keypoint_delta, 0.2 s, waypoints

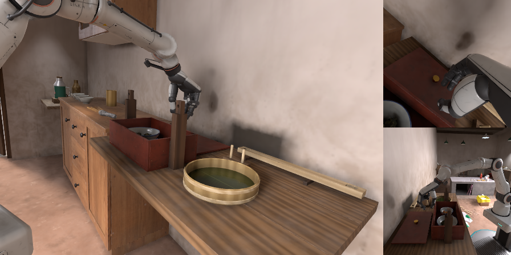R -36 162 950, -1 100 -1, 69 1 73, 34, tips 21 39 176, 34 94 178, 9 94 178, -14 57 94, -30 56 85. Base. Camera 307, 2 22 98, 100 -8 0

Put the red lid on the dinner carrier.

R523524539501501498501499509t500500500i500500500m500500500r500500500l500500500 B500500500
